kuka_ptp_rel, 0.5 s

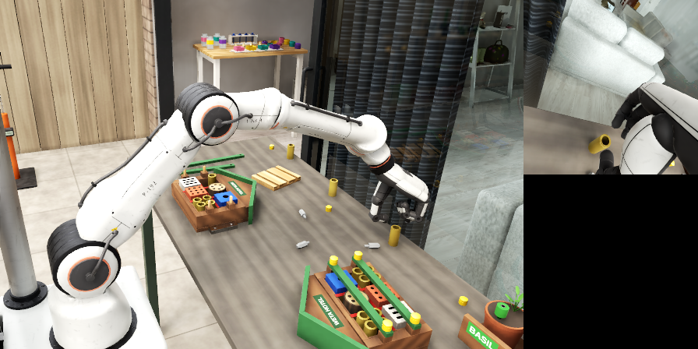R joints -1 39 71 -33 44 24, 841 -12 69, -1 1 -100, 93 -36 -1, 27, tips 23 33 154, 23 100 157, 9 62 105, -14 57 94, -31 56 84. Torso joints 453. Base. Camera 16 -785 720, 42 79 -44, 89 -45 4

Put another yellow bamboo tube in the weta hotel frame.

PTP_REL {A1 0.24, A2 0.56, A3 -0.45, A4 0.17, A5 -0.23, A6 -0.18}
GRIP(26.9)
